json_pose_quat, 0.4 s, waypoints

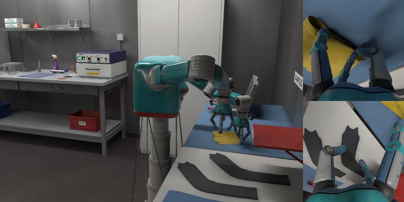R 341 -266 158, 0 0 -100, 99 -15 0, 44, tips 0 -29 123, 96 0 108, 0 28 123, -96 0 109. L 463 -45 22, 0 0 -100, 100 -5 0, 0, tips 0 17 121, 75 0 122, 0 4 120, -76 0 121. Base. Camera 232 -1601 628, -17 95 -25, 98 17 -1
{"right": {"position": [0.341, -0.266, 0.158], "rotation": [0.002, -0.757, -0.653, -0.002], "gripper": 0.044, "thumb": [0.000, -0.029, 0.123], "index": [0.096, 0.000, 0.108], "middle": [0.000, 0.028, 0.123], "ring": [-0.096, 0.000, 0.109]}, "left": {"position": [0.463, -0.045, 0.022], "rotation": [0.001, -0.725, -0.689, -0.001], "gripper": 0.000, "thumb": [0.000, 0.017, 0.121], "index": [0.075, 0.000, 0.122], "middle": [0.000, 0.004, 0.120], "ring": [-0.076, 0.000, 0.121]}, "base": [0.000, 0.000, 0.000]}

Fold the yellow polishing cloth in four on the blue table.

{"right": {"position": [0.340, -0.265, 0.158], "rotation": [0.003, -0.757, -0.654, 0.005], "index": [0.097, 0.000, 0.108], "middle": [0.000, 0.029, 0.123]}, "left": {"rotation": [0.001, -0.726, -0.688, -0.001], "gripper": 0.026, "thumb": [0.000, 0.021, 0.123], "index": [0.092, 0.000, 0.112], "middle": [0.000, -0.022, 0.123], "ring": [-0.091, 0.000, 0.112]}, "base": [0.000, 0.000, -0.001]}
